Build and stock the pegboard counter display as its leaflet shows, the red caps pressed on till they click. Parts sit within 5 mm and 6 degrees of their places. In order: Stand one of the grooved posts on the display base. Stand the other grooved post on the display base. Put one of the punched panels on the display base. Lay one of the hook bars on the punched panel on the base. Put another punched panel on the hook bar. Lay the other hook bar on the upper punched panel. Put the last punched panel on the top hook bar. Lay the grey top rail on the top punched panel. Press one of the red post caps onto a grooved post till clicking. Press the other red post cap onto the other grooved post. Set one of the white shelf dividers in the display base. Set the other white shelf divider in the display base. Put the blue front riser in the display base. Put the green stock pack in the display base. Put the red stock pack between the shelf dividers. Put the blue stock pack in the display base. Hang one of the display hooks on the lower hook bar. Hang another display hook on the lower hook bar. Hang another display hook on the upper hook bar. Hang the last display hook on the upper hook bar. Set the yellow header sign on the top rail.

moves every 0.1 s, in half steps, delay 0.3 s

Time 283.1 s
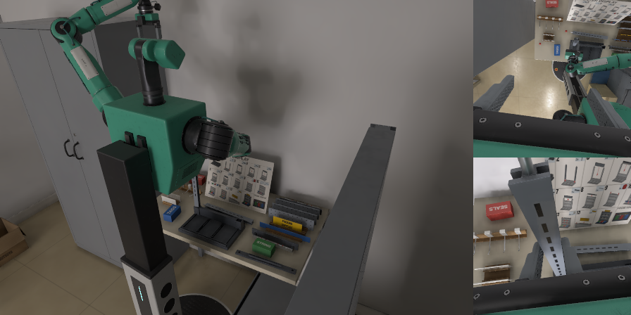C528 R432718619543570557587484453028e497659571 L397554637501600500583499444110e323534592

R502496486510500502500
R504494471517500503500
R503494465521500503500
R504496467520500504500
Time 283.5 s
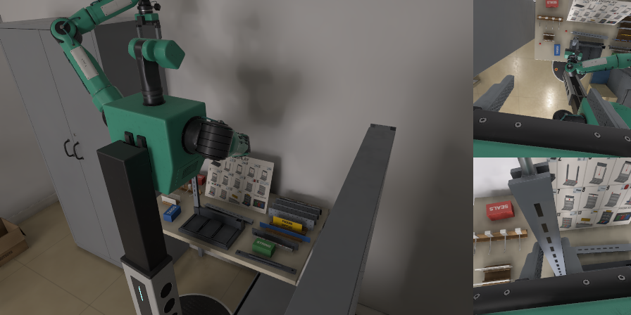C528 R431718620544570556587484453028e496659571 L397554637501600500583499444110e323534592

R504498467520500504500
R504502467517500503500
R502502468517502503500
R503504470514502502500
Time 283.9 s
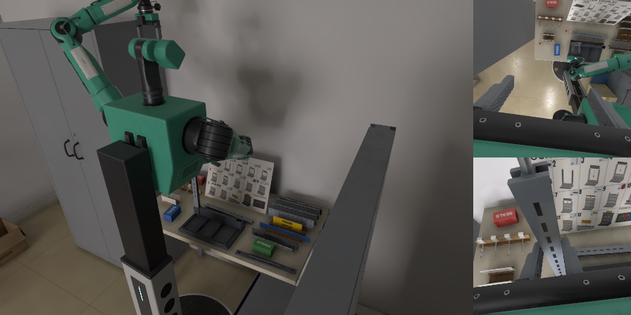C528 R432718613542562566587493452028e499661569 L397554637501600500583499444110e323534592

R502506477508500503500
R502508486503500501500
hold
R502500495
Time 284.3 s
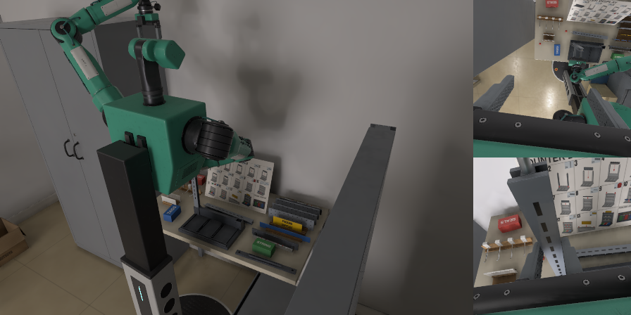C528 R433719607541555573587499451028e500664568 L397554637501600500583499444110e322534592

hold
hold
R500510496
R500526496e498520487
R500534496e500536473
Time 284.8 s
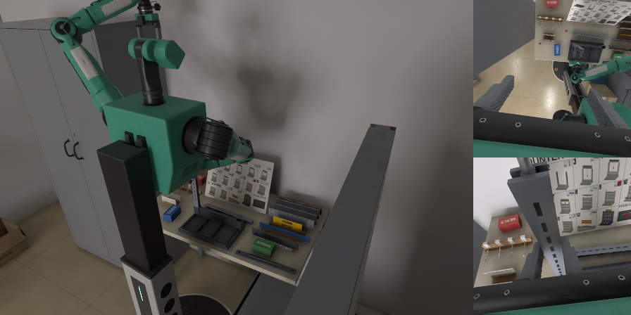C528 R433720606541554573587500451028e500665567 L397554637501600500583499444110e322534592

R502532495e502542468
R502526495e502534472
R502518495e501526479
R501508497
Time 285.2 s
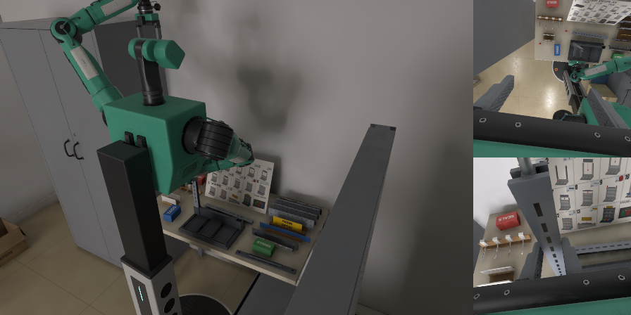C528 R433725606541554573587500451028e500669564 L397554637501600500583499444110e322534592

R501504497
hold
R502504499498500501500
R501498497500500500500
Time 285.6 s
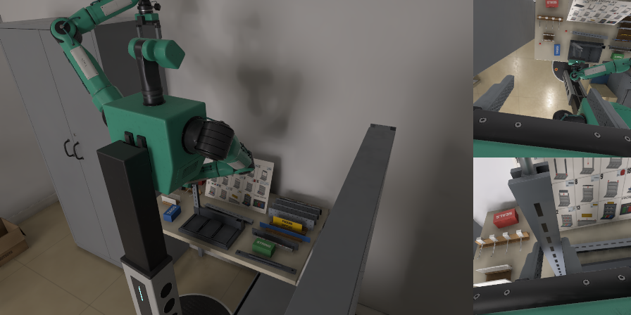C528 R433729605541554573587500451028e500675559 L397554637501600500583499444110e322534592

R501498497
hold
hold
hold
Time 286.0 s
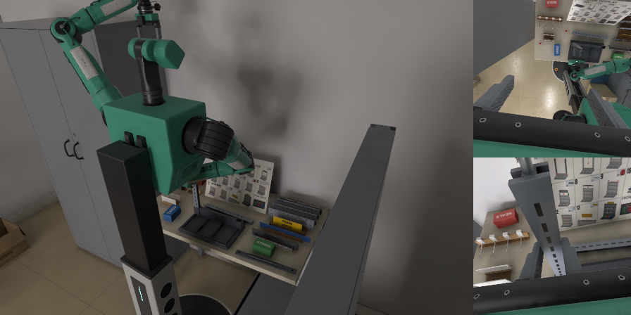C528 R433729605541554573587500451028e500675559 L397554637501600500583499444110e323534592

hold
hold
hold
hold
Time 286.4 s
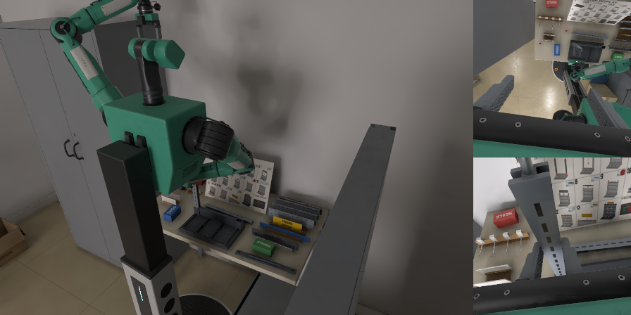C528 R433729605541554573587500451028e500675559 L397554637501600500583499444110e322534592

R501498497500500500517 L507512492504502498460
L513530489506504495460
L520554490511506490460
R497498495 L527576491514508487460
R493492486 L529590491514512482478
R488486475 L531596490514514478500
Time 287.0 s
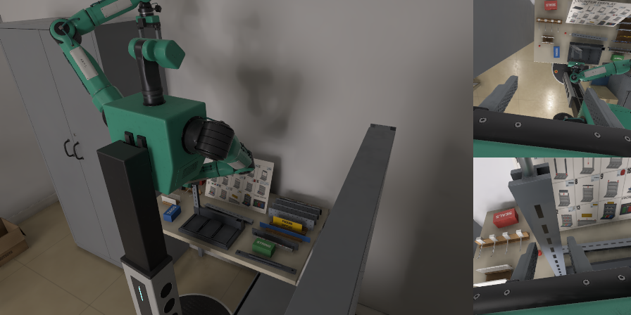C528 R433729606541554573587500451045e500675559 L398558636503600502582499443089e321536592

R484482468 L531598490511516477500
R487480464498502501500 L528598489511516477500
R507492463495506504500 L526600490510518475500
R532508460494510510500 L524600491509518473500
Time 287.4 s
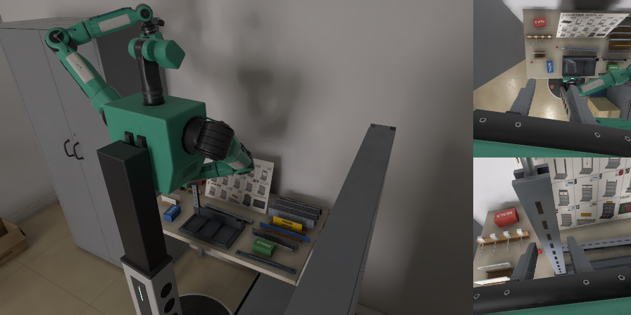C528 R432728604541554573587500451045e499675559 L403574635513599511578496437048e311545596

R560524458490514511500 L524598491508520474500
R579536456486518513500 L524598491508522474500
R589542455487520515500 L524598491508522474500
R594542455487520515500 L523598491506522475500
